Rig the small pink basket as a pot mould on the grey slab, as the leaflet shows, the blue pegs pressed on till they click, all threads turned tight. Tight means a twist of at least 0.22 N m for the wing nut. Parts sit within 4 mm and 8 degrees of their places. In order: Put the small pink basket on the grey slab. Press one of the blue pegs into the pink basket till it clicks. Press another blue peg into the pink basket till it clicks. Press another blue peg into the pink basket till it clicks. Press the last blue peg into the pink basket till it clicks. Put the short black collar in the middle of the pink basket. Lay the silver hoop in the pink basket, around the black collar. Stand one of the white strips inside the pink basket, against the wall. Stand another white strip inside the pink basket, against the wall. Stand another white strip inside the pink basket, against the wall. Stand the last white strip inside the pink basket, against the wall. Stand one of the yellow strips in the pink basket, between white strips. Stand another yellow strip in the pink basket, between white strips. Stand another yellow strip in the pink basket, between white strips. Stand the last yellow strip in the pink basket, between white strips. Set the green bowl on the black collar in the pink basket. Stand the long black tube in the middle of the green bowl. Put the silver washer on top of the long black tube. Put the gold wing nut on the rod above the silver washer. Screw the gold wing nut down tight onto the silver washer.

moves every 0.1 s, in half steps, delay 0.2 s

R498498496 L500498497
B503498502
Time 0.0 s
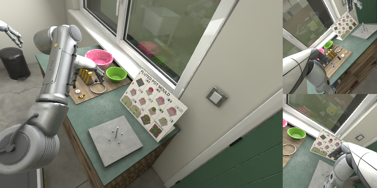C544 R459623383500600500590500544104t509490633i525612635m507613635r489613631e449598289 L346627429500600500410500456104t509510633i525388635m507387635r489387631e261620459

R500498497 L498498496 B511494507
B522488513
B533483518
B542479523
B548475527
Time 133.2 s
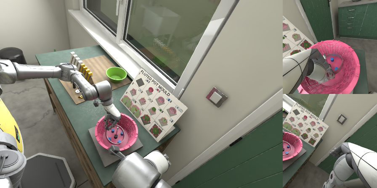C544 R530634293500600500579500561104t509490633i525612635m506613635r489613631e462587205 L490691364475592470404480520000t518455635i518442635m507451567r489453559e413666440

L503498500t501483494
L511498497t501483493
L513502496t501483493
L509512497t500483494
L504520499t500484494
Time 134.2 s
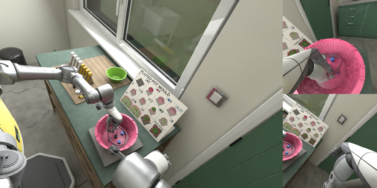C544 R530634293500600500579500561104t509490633i525612635m506613635r489613631e462587205 L492696364474592470404480520000t518455635i518442635m507452568r489453560e413668438

L490508501t500483494
Lt500483493
Lt500483493
Lt500483493
Lt500483494
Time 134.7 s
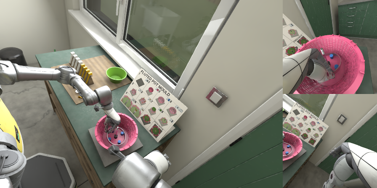C544 R530634293500600500579500561104t509490633i525612635m506613635r489613631e462587205 L490700364475592470404480520000t518455635i518442635m507452568r489453560e411671439

L497500503t500483494
L497506506t500483494
L496512507t500483493
L494514505t500483493
L496516504t500483493
L496520504t500483493
L496518501t500482494
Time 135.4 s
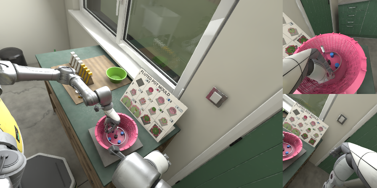C544 R530634293500600500579500561104t509490633i525612635m506613635r489613631e462587205 L490702365475592470404480520000t517456635i518442635m507452568r489453560e410672439

L496514501t500482494
L496508501t500482494
Lt500481493
L497500500t500481493
Lt500481493
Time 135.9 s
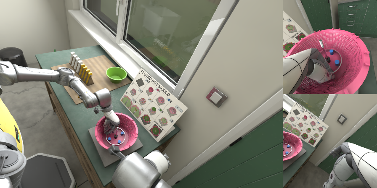C544 R530634293500600500579500561104t509490633i525612635m506613635r489613631e462587205 L490707366475592470404480520000t517457635i518443635m507452568r489453560e408675439

Lt500481493
L500498500t500485495i502513495
L501498499t500488496i502511496
Lt499490497i501509497
Lt499491497i501508497
Lt499492498i501507498m500500501r500501501
L499500501t499493498i501506498m500500502r500501502
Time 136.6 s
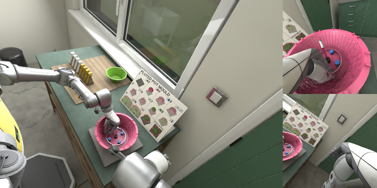C544 R530634293500600500579500561104t509490633i525612635m506613635r489613631e462587205 L490707366475592470404480520000t517457635i518443635m507452568r489453560e408675439

Lt499493497i501505498m500501503r500501502
Lt500492497r500501502
Lt500492498i501503499m500500502r500501502
Lt499493498m500500502r500501502
Lt500495498i500502499
Lt500498499i500501499m500500499r500500499
Lt500501500i499500500
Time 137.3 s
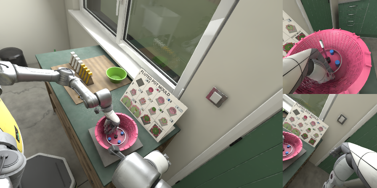C544 R530634293500600500579500561104t509490633i525612635m506613635r489613631e462587205 L490707366475592470404480520000t517458635i518443635m507452572r489455564e408675439

hold
Lt500501500i500499500
Li500498500
Lt500502500i500495500
L497498500t499506499i499491500m500500502r500500502
Lt499505499i498489501m500502504r500501505
Lt500502499i498490501m500500504r500501506
L497496500i498491502m500500502r500501506
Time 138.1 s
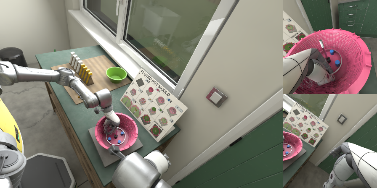C544 R530634293500600500579500561104t509490633i525612635m506613635r489613631e462587205 L490707366475592470404480520000t516462635i518440634m507452571r489455563e409675439

L497478500m500500502
L499454501m500500502
L497416500i500502500m500500502r500500501
L496388501501500499500t500499500i501504499m499500504
L490382512503494497500t500495499i501508498m499500502r500500499
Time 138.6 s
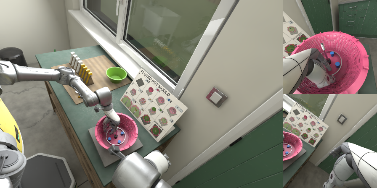C544 R530634293500600500579500561104t509490633i525612635m506613635r489613631e462587205 L490702366475592470404480520007t516464634i516429636m507453576r489456571e410672439

L481394526504486496500t500502500i500502500m500500502r500500501
L467432553507482496500m500500501
L454470579507482496500t499505501i499497501r500500501
L442494599507482496500m500500501
L436500610507482496500
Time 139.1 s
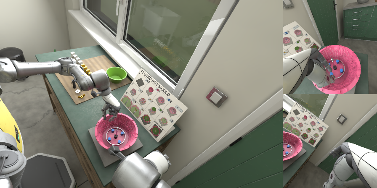C544 R530634293500600500579500561104t509490633i525612635m506613635r489613631e462587205 L487676372481594471402483510005t516464634i517433636m507453579r489456572e410658446

L435504611507482499500t500502500i500499500
L435504611507482499500t500500499
L435506611509480497500t500502500i500498500
L435506611509480497500t500501500i500499500
L435506611510482499500t500503500i500497499
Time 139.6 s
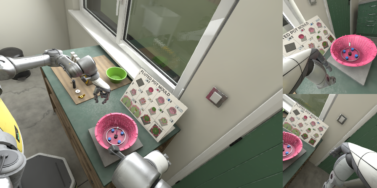C544 R530634293500600500579500561104t509490633i525612635m506613635r489613631e462587205 L471676401489596475401487492009t516468634i516432636m507453580r489456572e385658461

L435504614510482499500t500501500i500499500e386474525
L436504613507482499500t500502500i500497500
L435504611508482500500t500502500
L436504610510480499500t500502500i500497500
L437504609510480499500i500499500
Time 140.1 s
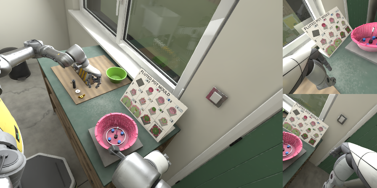C544 R530634293500600500579500561104t509490633i525612635m506613635r489613631e462587205 L454677432496598481404491474013t515470634i517429636m507453580r489456572e353653469

L436504610510482499500t500502500i500498500
L436504610508482500500
L437504609508482500500t499502500i499498500
L437504609511480500500
L439504607511480500500t500502500i500498500
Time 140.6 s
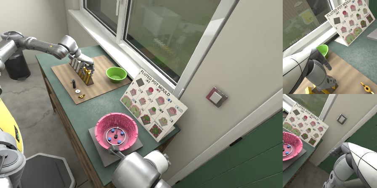C544 R530634293500600500579500561104t509490633i525612635m506613635r489613631e462587205 L437678462500599488410495456017t515472634i517426636m507453580r489456572e327645467

L440504603510482502500t500501500i500499500
L446504592508484500500t500502500i500498500
L452502581508486500500
L461500564507488502500t500502500i500498500
L472500549504490502500
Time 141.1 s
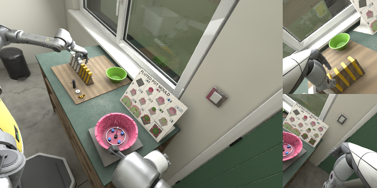C544 R530634293500600500579500561104t509490633i525612635m506613635r489613631e462587205 L421680491501600496419498442020t514474634i517424636m507453580r489456572e313637463

L481500532503494500500
L488500517503496500500
L493500507
hold
L499498499
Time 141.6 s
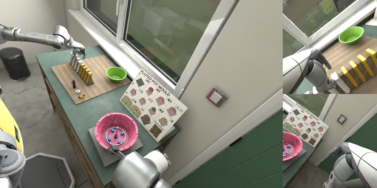C544 R530634293500600500579500561104t509490633i525612635m506613635r489613631e462587205 L415680504500600500424500435022t514476634i517422636m507453580r489456572e309634462

hold
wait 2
L500512497
L500524497t500499500i500501500
L499530499
L499530499t500498500i499502500
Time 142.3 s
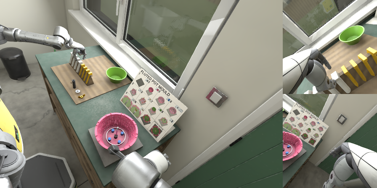C544 R530634293500600500579500561104t509490633i525612635m506613635r489613631e462587205 L414682504500600500424500435022t514476634i517422636m507453580r489456572e310635462

L499522499500498500500t500495499i500505499m500500499r500500499
L499514499t500499500i500501500m499500500
Lm500500501
Lm500500501
Lr500500501
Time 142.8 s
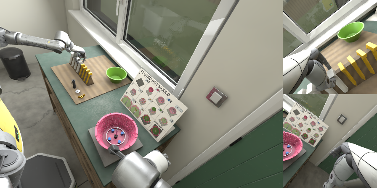C544 R530634293500600500579500561104t509490633i525612635m506613635r489613631e462587205 L415689504500600500424500435018t515473634i517425635m506453580r489456571e310639462

Lt501497500i500504500
Lt501495500i500505500
Li500506500
Lt501496500i500506500
Lt500501500i500502500
Lt501487496i502514495m500500498r500500498
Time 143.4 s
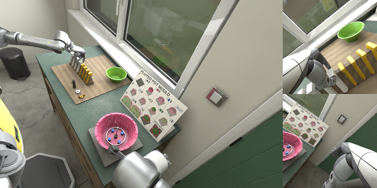C544 R530634293500600500579500561104t509490633i525612635m506613635r489613631e462587205 L415689504500600500424500435013t515470634i517429636m507453580r489456572e310639462

Lt503473490i504527489m500500496r500500497
Lt504462484i506535483r500500497
Lt504463484i506533484m500500497r500500497
Lt504464485i507534484m500500497r500500497
Lt504464485m500500497r500500497
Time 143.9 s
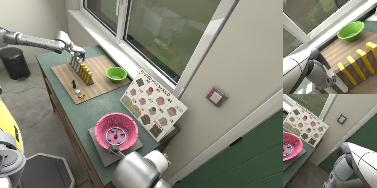C544 R530634293500600500579500561104t509490633i525612635m506613635r489613631e462587205 L415689504500600500424500435010t516468634i517432635m507453577r489456569e310639462

Lt504464485m500500497r500500497
Lt504464484m500500497r500499497
L499486499t504464484m500500497r500499497
L499466499t504464484m500500497r500499497
L499434499t504464485m500500497
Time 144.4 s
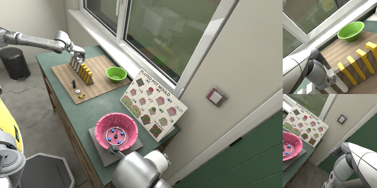C544 R530634293500600500579500561104t509490633i525612635m506613635r489613631e462587205 L414689504500600500424500435010t516468634i516432635m507453572r489456564e310639462

L497400497t504464485m500499497r500499498
L503382492500502500500t504464485
L513384482t504464485m500499499r500498499
L529412464500502500500t504464485
L550454442t504464485
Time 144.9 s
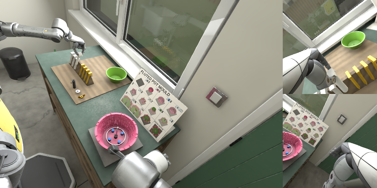C544 R530634293500600500579500561104t509490633i525612635m506613635r489613631e462587205 L415666503500600500424500435010t516468634i516432635m507452568r489454561e310629462

L566486424499504501500t504464485
L576498412t504464485
L582502403500502500500t504464485
L583502402500504500500t504464485
L582502403t504464485
